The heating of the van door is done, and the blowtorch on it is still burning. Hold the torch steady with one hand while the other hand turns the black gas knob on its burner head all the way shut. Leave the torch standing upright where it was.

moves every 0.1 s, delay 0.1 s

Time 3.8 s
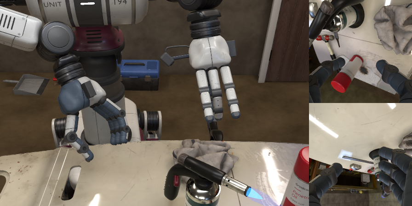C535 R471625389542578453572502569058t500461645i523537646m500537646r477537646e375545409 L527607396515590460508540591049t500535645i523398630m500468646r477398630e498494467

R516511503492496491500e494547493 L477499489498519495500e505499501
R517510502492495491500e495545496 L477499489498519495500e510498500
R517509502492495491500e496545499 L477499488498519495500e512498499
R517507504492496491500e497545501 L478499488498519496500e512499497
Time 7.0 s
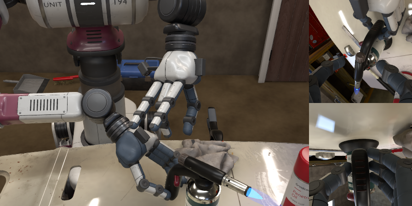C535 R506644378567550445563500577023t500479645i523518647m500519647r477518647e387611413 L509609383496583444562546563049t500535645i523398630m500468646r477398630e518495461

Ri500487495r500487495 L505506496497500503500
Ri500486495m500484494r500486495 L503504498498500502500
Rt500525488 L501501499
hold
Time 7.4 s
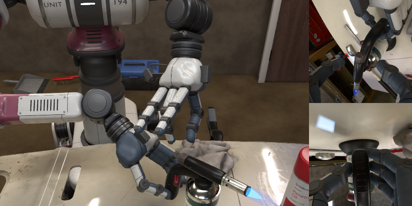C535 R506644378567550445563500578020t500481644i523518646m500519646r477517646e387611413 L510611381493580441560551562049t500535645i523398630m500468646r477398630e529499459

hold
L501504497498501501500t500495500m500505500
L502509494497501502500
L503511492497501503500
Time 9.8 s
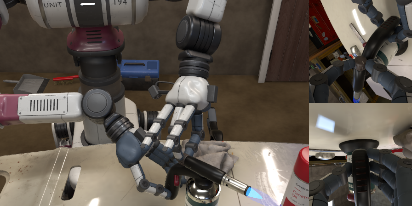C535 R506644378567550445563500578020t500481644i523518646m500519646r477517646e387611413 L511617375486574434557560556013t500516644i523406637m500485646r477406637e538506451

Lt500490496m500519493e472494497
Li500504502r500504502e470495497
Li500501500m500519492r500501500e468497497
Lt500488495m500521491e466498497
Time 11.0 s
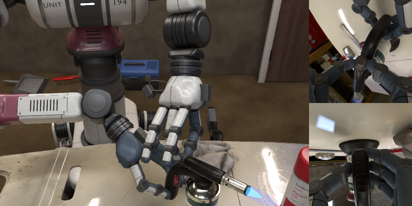C535 R506644378567550445563500578020t500481644i523518646m500519646r477517646e387611413 L511617375498584446563543565015t500518645i523418644m500486645r477418644e510502451

L497499498515498487500t500478490i500503501m500527487r500503501
L498499498515498487500t500475488i500503501m500530484r500503501e500508490
L498500498514498487500t500473486m500533482
L498500498514498487500t500472485m500535480
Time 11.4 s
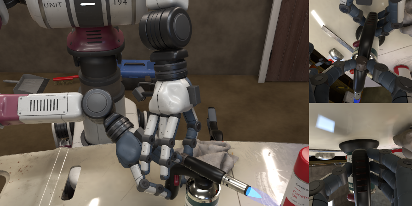C535 R506644378567550445563500578020t500481644i523518646m500519646r477517646e387611413 L510617374516592465566516573014t500518645i523422645m500487644r477422645e509504449

L497500498515498487500
L498500498515498487500m500534481
L498501498515498487500
L498501498514499486500
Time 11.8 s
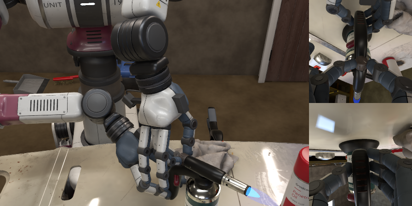C535 R506644378567550445563500578020t500481644i523518646m500519646r477517646e387611413 L510617374534593486565488575013t500518645i523422645m500487644r477422645e504510442

L498501498514499486500e486526480
L498501498515498487500e496530477
L498502498515498487500e499534476
L499503498514498487500e494536478
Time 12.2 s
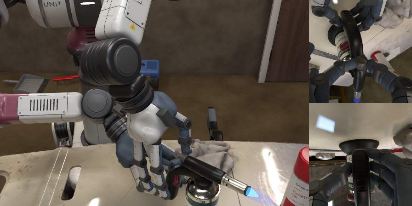C535 R506644378567550445563500577020t500481644i523518646m500519646r477517646e387611413 L509617373551586506558461571012t500518644i523422645m500488644r477422645e500521434

L499503498514498486500e493541478
L499503498515498486500
L499503499514498487500t500472485m500532483e491544484
L499502500510499491500
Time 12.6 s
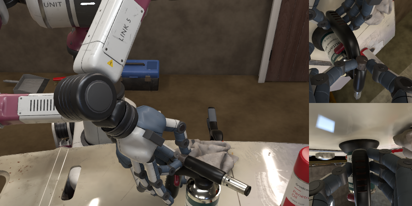C535 R506644378567550445563500578020t500481644i523518646m500519646r477517646e387611413 L509617372565572524546437562012t500518645i523422645m500488644r477422645e497537425

hold
hold
hold
Le506502498
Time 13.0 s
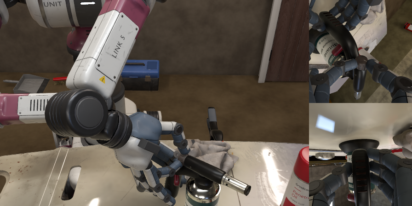C535 R506644378567550445563500578020t500481644i523518646m500519646r477517646e387611413 L509617372569566529542431558012t500517644i523422645m500488644r477422645e495545422

Le510503497
Le510504496
L500501500504500496500
L500502499509499492500e491534493
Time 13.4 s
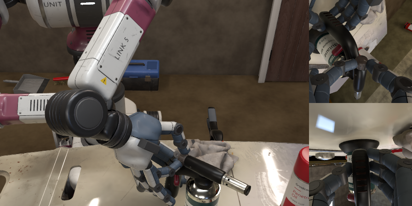C535 R506644378567550445563500578020t500481644i523518646m500519646r477517646e387611413 L509617372569566529542430558012t500517644i523422645m500488644r477422645e499546421

L500502499508499492500
hold
L501501501
L500501501501500499500
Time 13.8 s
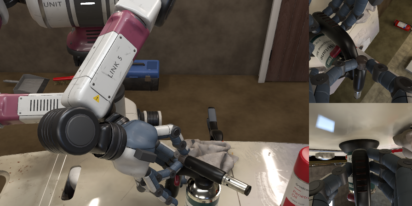C535 R506644378567550445563500578020t500481644i523518646m500519646r477517646e387611413 L509618372574558535536423552011t500517644i523422645m500488644r477422645e496556420

hold
Lt500472484m500531484
Rt500523489i500487495m500485494r500489496 Lt500474486m500528486
Rt500511496i500494498m500493498r500495499 L501500501500500501500t500488495m500514495
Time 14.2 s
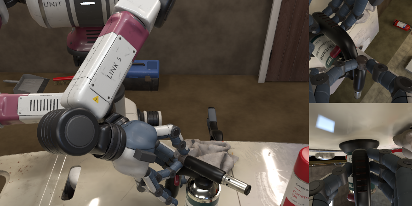C535 R506644378567550445563500578020t500481644i523518646m500519646r477517646e387611413 L509618372574558535536422552011t500517644i523422645m500488644r477422645e495556420

Rt500499500i500501500m500501500r500501500 L501500501499500501500t500501500m500500501
Rt500498500i500502500m500502500r500502500 L501500501499500501500t500502500m500499500
Rt500497500i500503500m500503500r500502500 L500501501499500501500t500503500m500497500
R499499500t500496500i500503500m500503500r500503500 L500500500499500501500t500503500m500496500
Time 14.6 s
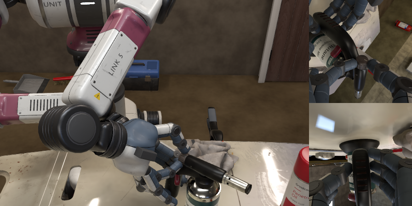C535 R506644378567550445563500578025t500479644i523520646m500522647r477520646e387611413 L509618372573559534537424553015t500520645i523422645m500487644r477422645e496554420

R497498502t500490500i500510500m500509500r500511500 L498498500499500501500t500509499i500491495m500488501r500491495
R492494507t500484501i500516500m500515500r500517500 L493494500498500502500t500518500i500483491m500476502r500483491
R486489512m500513500r500514500 L486490499496501503500t500517500i500483490r500483490
R480484517m500508500 L481485499495501505500t500512500i500487491m500486501r500487491
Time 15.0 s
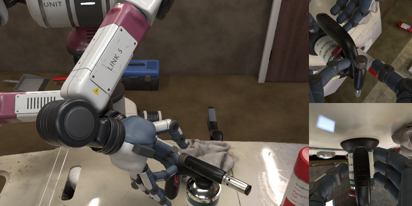C535 R503642380567550445563500577046t500469645i523531647m500532647r477531647e385611413 L507616372572562533539426555042t500531645i523411639m500471646r477411639e496552420

R475480521t500495500 L479481500494501506500i500490492r500490492
R474479522 L479480501494501506500
R475480521r500501500 L480481501494501505500i500495496r500495496e500481506
R480483518 L485485501495500504500
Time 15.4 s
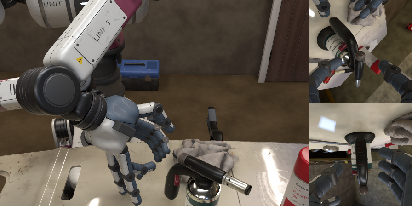C535 R493633388567550445563500577057t500462645i523537646m500537647r477536647e376608413 L498609372567570525545435560059t500539645i523399630m500463646r477399630e495544423

R485487513 L490489501496500504500
R492492507 L494493501
R497497503
hold
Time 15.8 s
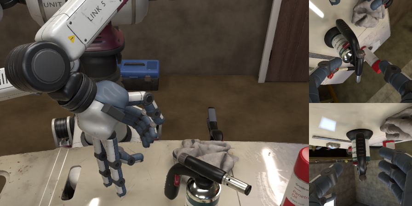C535 R487628393567550445563500578058t500462645i523537646m500537647r477537647e370606414 L493605372564574522548439563059t500539645i523398629m500463646r477398629e495538425

hold
hold
R500500500
hold
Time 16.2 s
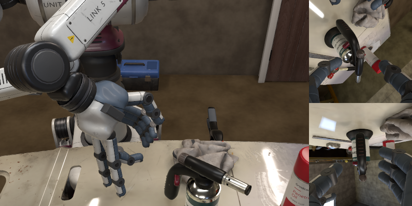C535 R487628393567550445563500578058t500462645i523537646m500537647r477537647e370606414 L494605372564574522548439563059t500539645i523398629m500463646r477398629e495538425

hold
hold
hold
hold
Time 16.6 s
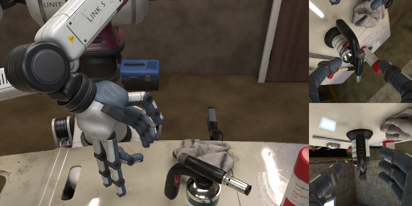C535 R487629393567550445563500578058t500462645i523537646m500537647r477537647e370606414 L494605372564574522548439563059t500539645i523398629m500463646r477398629e495538425

done
